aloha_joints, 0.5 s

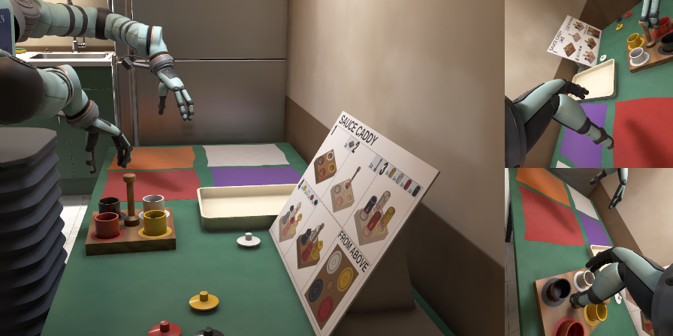R joints 59 58 -80 143 50 -78 87, 314 -84 145, 1 0 -100, 76 65 1, 55, tips 12 5 105, 18 73 106, 4 73 106. L joints 59 73 -61 122 84 -57 36, 439 173 201, 0 0 -100, -70 72 0, 81, tips 13 10 103, 18 -89 104, 3 -89 105. Torso joints 310. Base. Camera 531 -1219 483, 8 95 -29, 100 -8 1
[1.022, 1.266, -1.059, 2.125, 1.472, -0.998, 0.629, 1.00, 0.013, 0.010, 0.103, 0.018, -0.089, 0.104, 0.003, -0.089, 0.105, 1.034, 1.020, -1.388, 2.487, 0.880, -1.362, 1.519, 0.68, 0.012, 0.005, 0.105, 0.018, 0.073, 0.106, 0.004, 0.073, 0.106, 0.310, 0.000, 0.000, 0.000]

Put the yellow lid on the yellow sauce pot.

[1.023, 1.268, -1.059, 2.126, 1.474, -0.998, 0.628, 1.00, 0.013, 0.010, 0.103, 0.018, -0.089, 0.104, 0.003, -0.089, 0.105, 1.086, 1.295, -1.344, 2.444, 0.990, -1.071, 1.276, 0.68, 0.012, 0.005, 0.105, 0.018, 0.072, 0.105, 0.004, 0.073, 0.106, 0.309, 0.000, 0.000, 0.000]
